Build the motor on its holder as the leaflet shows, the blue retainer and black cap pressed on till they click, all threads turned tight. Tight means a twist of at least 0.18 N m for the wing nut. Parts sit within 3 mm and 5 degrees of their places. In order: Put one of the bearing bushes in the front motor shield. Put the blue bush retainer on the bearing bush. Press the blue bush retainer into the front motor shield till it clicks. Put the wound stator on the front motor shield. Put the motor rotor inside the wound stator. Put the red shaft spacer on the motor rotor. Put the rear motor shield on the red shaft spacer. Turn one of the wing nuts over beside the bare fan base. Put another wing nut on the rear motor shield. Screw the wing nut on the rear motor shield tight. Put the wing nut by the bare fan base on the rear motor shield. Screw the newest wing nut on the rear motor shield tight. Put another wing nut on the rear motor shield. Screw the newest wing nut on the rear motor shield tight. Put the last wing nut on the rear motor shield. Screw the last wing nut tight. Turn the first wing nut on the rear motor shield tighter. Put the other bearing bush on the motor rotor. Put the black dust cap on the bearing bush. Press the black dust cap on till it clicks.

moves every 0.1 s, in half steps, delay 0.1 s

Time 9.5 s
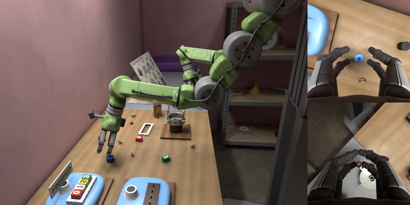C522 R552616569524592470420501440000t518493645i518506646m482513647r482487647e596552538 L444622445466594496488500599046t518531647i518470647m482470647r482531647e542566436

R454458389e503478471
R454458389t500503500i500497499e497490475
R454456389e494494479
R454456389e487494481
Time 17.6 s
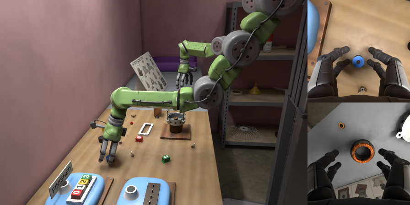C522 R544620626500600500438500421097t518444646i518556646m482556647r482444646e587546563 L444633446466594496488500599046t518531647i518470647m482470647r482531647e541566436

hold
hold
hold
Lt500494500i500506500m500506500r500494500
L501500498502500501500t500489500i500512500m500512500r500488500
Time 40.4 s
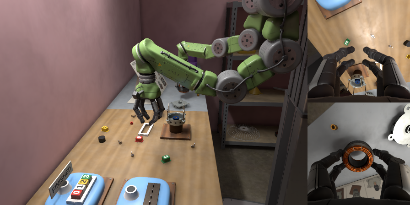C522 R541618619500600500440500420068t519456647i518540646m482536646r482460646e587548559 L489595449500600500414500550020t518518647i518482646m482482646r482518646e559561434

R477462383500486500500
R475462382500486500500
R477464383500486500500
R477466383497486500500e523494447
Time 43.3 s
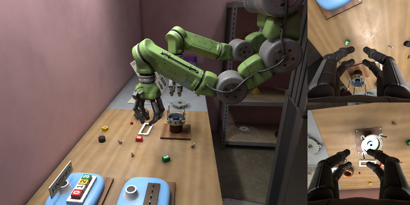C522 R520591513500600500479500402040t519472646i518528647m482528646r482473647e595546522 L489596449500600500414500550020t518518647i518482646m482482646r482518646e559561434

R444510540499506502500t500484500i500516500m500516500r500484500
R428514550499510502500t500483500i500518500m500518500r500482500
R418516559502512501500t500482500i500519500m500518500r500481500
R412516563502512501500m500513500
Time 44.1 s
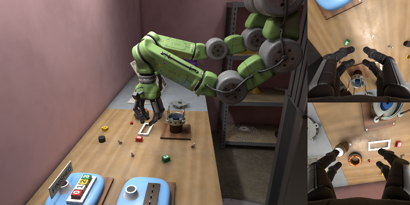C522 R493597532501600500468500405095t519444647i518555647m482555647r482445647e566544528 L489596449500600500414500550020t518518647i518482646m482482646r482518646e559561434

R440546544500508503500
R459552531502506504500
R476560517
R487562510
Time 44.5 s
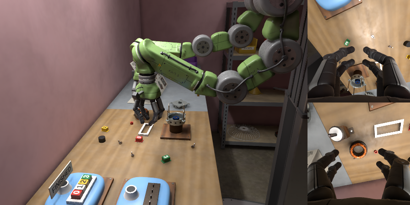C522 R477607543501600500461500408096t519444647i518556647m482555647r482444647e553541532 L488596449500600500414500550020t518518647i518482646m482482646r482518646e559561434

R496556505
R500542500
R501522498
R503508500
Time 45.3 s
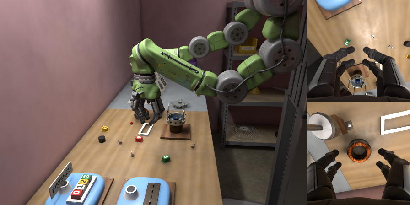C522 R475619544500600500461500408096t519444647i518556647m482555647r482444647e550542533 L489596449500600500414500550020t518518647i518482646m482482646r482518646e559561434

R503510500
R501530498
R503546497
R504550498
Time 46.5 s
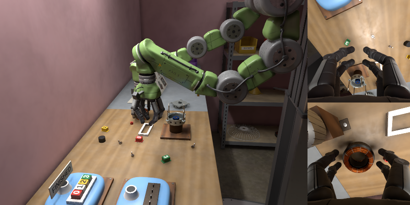C522 R475630544500600500460500408096t519444647i518556647m482555647r482444647e547542533 L489596449500600500414500550020t518518647i518482646m482482646r482518646e559561434

Ri500488500m500488500r500512500
Rt500503500i500488500m500488500r500512500
Rt500491500i500488500m500488500r500512500
Rt500499500i500492499m500492499r500509499
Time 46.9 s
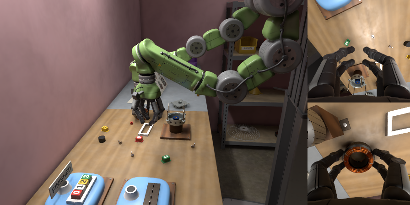C522 R474630544501600500460500408070t519457647i518543647m482542647r482457647e547542534 L489596449500600500414500550020t518518647i518482646m482482646r482518646e559561434

Rt500515498i500473494m500472494r500529494
Rt500532494i500456484m500456484r500546484
Rt500532492i500451480m500451480r500552480
Ri500452481
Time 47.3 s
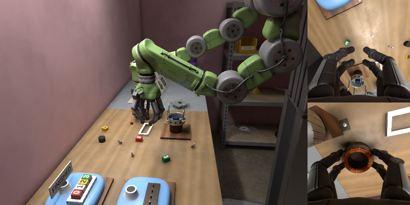C522 R474630544501600500460500408066t519457646i518539646m482538646r482458647e547542534 L489596449500600500414500550020t518518647i518482646m482482646r482518646e559561434

Rt499530493
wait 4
R504494501
hold
R504494501
hold
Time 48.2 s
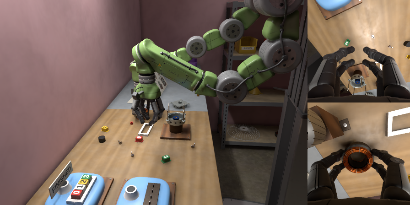C522 R475631544501600500460500408064t519458646i518538646m482538646r482459646e547542534 L488596449500600500414500550020t518518647i518482646m482482646r482518646e559561434

hold
R503470500
R503444500
R503416500
R508398496502498501500
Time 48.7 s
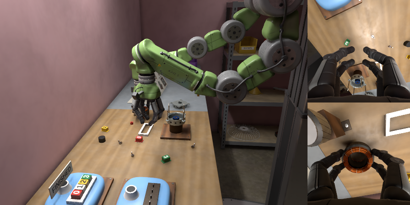C522 R475626544501600500460500408064t519458646i518538646m482538646r482459646e549543533 L488596449500600500414500550020t518518647i518482646m482482646r482518646e559561434

R514392486
R527400470500496500500
R552418447498490499500
R570430428500488500500
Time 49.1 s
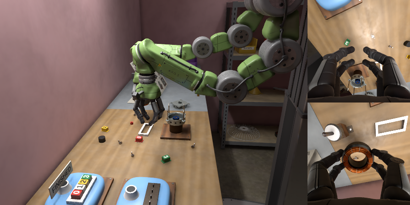C522 R477609542500600500461500408064t519458646i518538646m482538646r482459646e555543531 L489596449500600500414500550020t518518647i518482646m482482646r482518646e559561434

R583440415500486500500
R585442412500486500500
R586446410500484497500
R585448412500484497500
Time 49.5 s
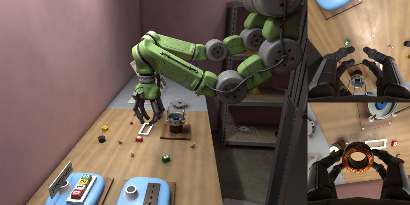C522 R491596528499600500470500405064t519458646i518538646m482538646r482459646e570546524 L489596449500600500414500550020t518518647i518482646m482482646r482518646e559561434

R585450412498486499500
R583456415498486499500
R571480426500488497500e554478485 Le497502500
R555506442500490497500e543492491
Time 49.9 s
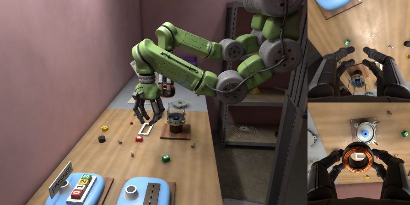C522 R510585508499600500481500402064t519458646i518538646m482538646r482459646e584545519 L489596449500600500414500550020t518518647i518482646m482482646r482518646e559561434

R538536464498494499500e529514496
R520554482500496500500e518530500
R508562494e510532500
R504560498
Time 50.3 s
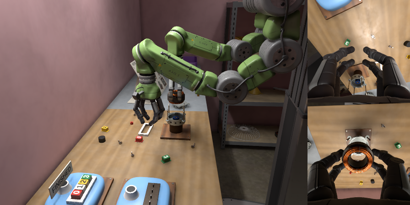C522 R519592499499600500486500401064t519458646i518538646m482538646r482459646e592547518 L489596449500600500414500550020t518518647i518482646m482482646r482518646e559561435

R503554500
R503542500
R503522500
hold
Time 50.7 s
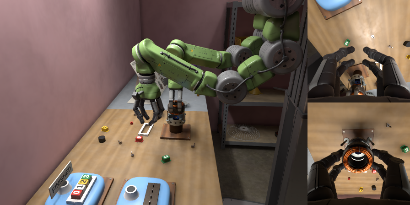C522 R519604499500600500486500401064t519458646i518538646m482538646r482459646e593553519 L488596449500600500414500550020t518518647i518482646m482482646r482518646e559561435

R502494501
hold
hold
hold
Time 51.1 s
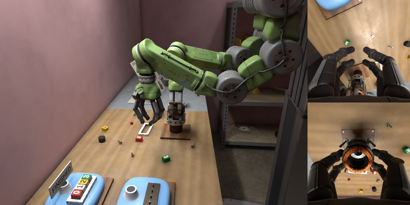C522 R519606499500600500486500401064t519458646i518538646m482538646r482459646e593554519 L489596449500600500414500550020t518518647i518482646m482482646r482518646e559561434

R503496500
hold
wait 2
R500504500
R500512500498500499500
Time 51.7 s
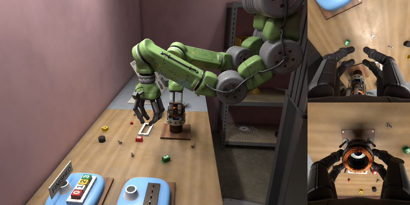C522 R519606499500600500486500401064t519458646i518538646m482538646r482459646e593554519 L489596449500600500414500550020t518518647i518482646m482482646r482518646e559561434

R502514501
R502512501
R503514500
R503512500
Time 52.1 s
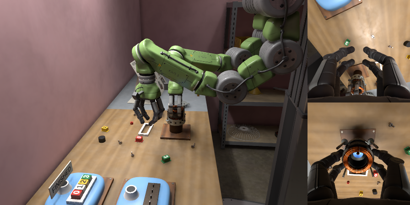C522 R518610499500600500486500401064t519458646i518538646m482538646r482459646e593555519 L488596449500600500414500550020t518518647i518482646m482482646r482518646e559561434

R503506500
hold
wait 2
R503498500t500516498i501474494m501474494r501528494
R503496500t500499500i500499500m500499500r500500501 L502498504
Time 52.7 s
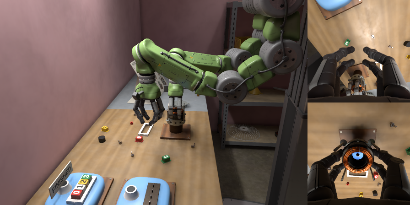C522 R518612499500600500486500401064t519458646i518538646m482538646r482459646e593556519 L489596449500600500414500550020t518518647i518482646m482482646r482518646e559561434

R503476500i500501500m500501500r500499500 L505498522500496500500
R502452501t500499500i500501500m500501500r500499500 L507498545503492500500
R503428503t500499500i500501500m500501500r500500499 L509498574504488498500e489492520
R506420505501498498500t500495500i500507500m500508500r500495500e497478500 L508498597507484498500e488484527
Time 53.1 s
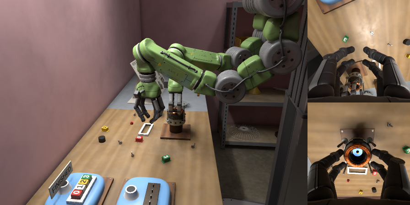C522 R518605499500600499486499401068t519456646i518540646m482539646r482457647e592554519 L489596455501600501412500547020t518518647i518482646m482482646r482518646e559561436

R506416515500492500500t499493500i500510500m500511500r500493500e491494498 L510500611508480496500e486482533
R507426532500484500500t499496500e492506501 L510500617508480496500e484486536
R511448556501470498500 L512498618507480498500e481494542
R516472578501458498500 L512498621508478499500e479500545
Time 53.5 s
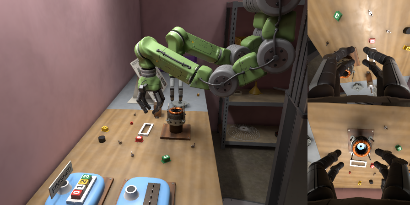C522 R519589504499600499494499400082t518450646i518549646m482549647r482451647e591552519 L491596478503600505406501535020t518518647i518482646m482482646r482518646e556557442

R520490592501452498500 L512498621511478499500
R522498593501452498500 L512498621511478499500
R520500592501452498500e524472517 L512498618508480499500
R520500592501450498500e519478515 L512498618508480499500e489496532
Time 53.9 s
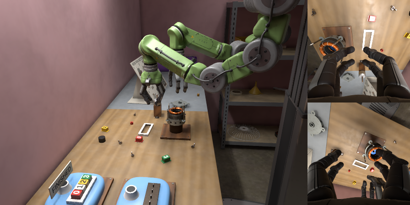C522 R523587522500600499528499404083t518450646i518549646m482550646r482450646e596548523 L493596503503599511402501520020t518518647i518482646m482482646r482518646e551557452

R520500592502450501500e513488513 L512498618510478500500e486488555
R519502591502450501500 L512500618510478500500
R519500591503452500500 L510496620510480500500
R519500591503452500500 L512496618510480500500
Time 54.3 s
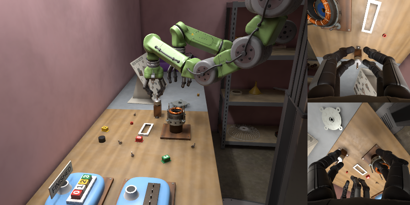C522 R526588539500600499556499417083t518450646i518549646m482550646r482450646e600545526 L494597525501599516400500507020t518518647i518482646m482482646r482518646e548555464

R519500591500450500500 L510498611510480500500
R519500591500450500500 L510498601510482500500
R519498591503450500500 L508498576509486502500
R519498588503452500500 L505498551506490502500
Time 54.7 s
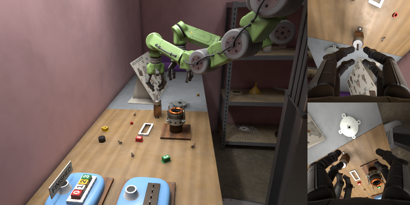C522 R530588561500600499584499446083t518450646i518549646m482550646r482450646e599541530 L496596551499598522400501492020t518518647i518482646m482482646r482518646e545547477

R519498581502454501500 L502498523
R517498574502458501500
R513498557503468500500
R510498539503478500500
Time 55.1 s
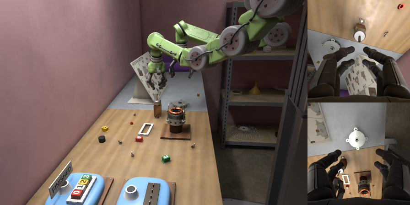C522 R533588577500600499596500472083t518450646i518549646m482550646r482450646e596538535 L497596557498597523401500489020t518518647i518482646m482482646r482518646e545545481

R506498518502488501500
Re488540508
hold
R501498496
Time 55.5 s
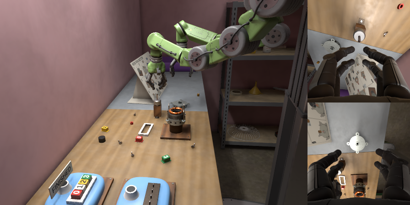C522 R534588583500600499598500482083t518450646i518549646m482550646r482450646e595538537 L497596556498597524401500489020t518518647i518482646m482482646r482518646e545545481

hold
Re488540508
R501498496
R499498494
hold
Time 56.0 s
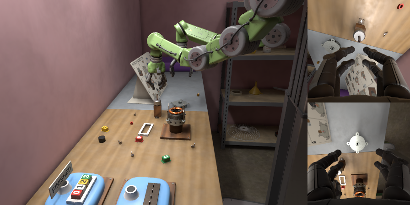C522 R534588582500600500598500482083t518450646i518549646m482550646r482450646e595538537 L497596556498597524401500489020t518518647i518482646m482482646r482518646e545545481

hold
hold
L501512493502498501500
L502526488
L502536488
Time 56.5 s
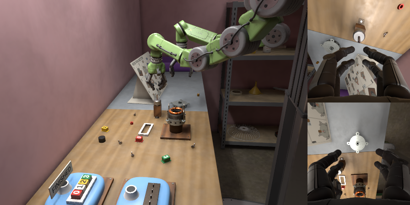C522 R534588582500600500598500482083t518450646i518549646m482550646r482450646e595538537 L496598556497597524401500488020t518518647i518482646m482482646r482518646e545545480

L502538494
L503536497
L503530497
hold
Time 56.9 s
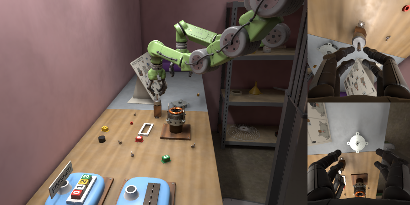C522 R534588582500600500598500482083t518450646i518549646m482550646r482450646e595538537 L497605555497597524401500488020t518518647i518482646m482482646r482518646e546548479

L503504497
hold
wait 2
Rt500505500i500497500m500497500r500503500 Lt500497500i500502500m500502500r500498500
Rt500510500i500491500m500491500r500509500 L501500496t500495500i500505500m500505500r500495500
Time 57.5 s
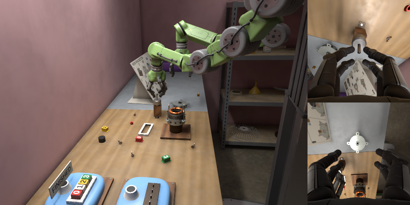C522 R534588582500600500598500482083t518450646i518549646m482550646r482450646e595538537 L497607555497597524401500488020t518518647i518482646m482482646r482518646e546548479

Rt500513500i500487500m500488500r500512500 Lt500495500
Rt500509500i500488500m500488500r500512500e495508503 Lt500495500i500505500m500505500r500495500
Rt500509500i500488500m500488500r500512500 Lt500495500i500505500m500505500r500495500
Rt500511500i500488500m500488500r500512500 L501498498t500495500i500505500m500505500r500495500
